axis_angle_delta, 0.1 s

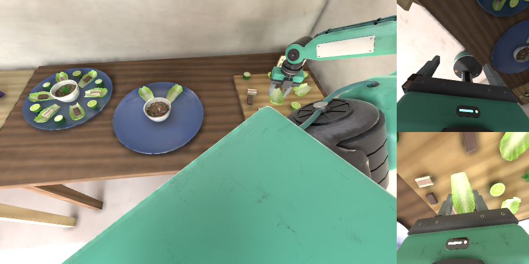R 306 -663 74, 0 0 -100, -78 -63 0, 49. L 609 202 351, 0 0 -100, 0 -100 0, 110. Head -40 58. Camera 107 -46 643, 40 -34 -85, -64 -77 0

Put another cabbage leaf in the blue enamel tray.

right position: 1.1 3.1 1.0; rotation: -0.03 -0.06 1.00 3.7; gripper: 4.7
left position: 0.0 0.0 0.0; rotation: -0.99 0.05 0.16 0.1
